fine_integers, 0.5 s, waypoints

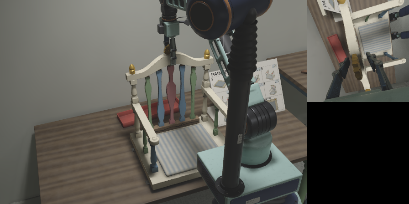R 638 55 414, 0 0 -100, -100 1 0, 60. Base. Camera -749 570 1169, 79 -24 -56, -32 -95 -5
63833,5453,41419,22145,-22268,2,6011,0,0,0

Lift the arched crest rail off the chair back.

63793,5271,41501,22215,-22342,21,147,-2,31,3
